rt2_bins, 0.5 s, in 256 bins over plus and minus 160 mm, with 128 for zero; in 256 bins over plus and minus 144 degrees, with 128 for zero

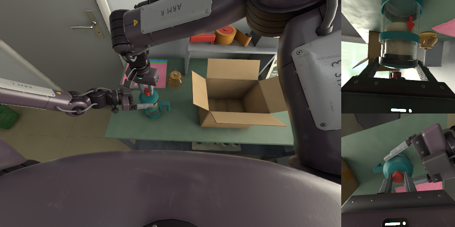R 455 121 986, 0 0 -100, 16 99 0, 28. L 455 124 946, 32 -88 -34, 94 34 0, 90. Base. Camera 119 5 1431, 46 2 -89, 4 -100 0

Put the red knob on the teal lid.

0 128 128 119 128 128 128 208 128 128 128 128 128 128 68 128 128 128
